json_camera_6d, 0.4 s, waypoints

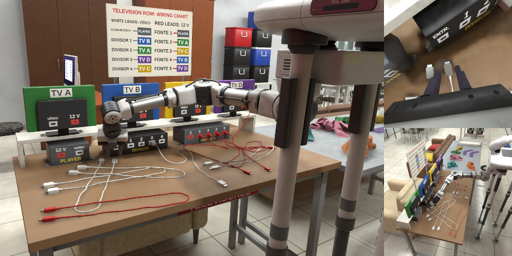R -316 103 1284, -11 71 70, 99 -1 17, 35. Base. Camera 467, 3 -97 -25
{"arm": {"position": [-0.316, 0.103, 1.284], "rotation": [-0.125, -0.705, 0.699, 0.986, -0.009, 0.168], "gripper": 0.035}, "base": [0.000, 0.000, 0.000]}

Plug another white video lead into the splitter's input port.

{"arm": {"position": [-0.316, 0.130, 1.291], "rotation": [-0.121, -0.703, 0.700, 0.986, -0.004, 0.167], "gripper": 0.000}, "base": [0.000, 0.000, 0.000]}
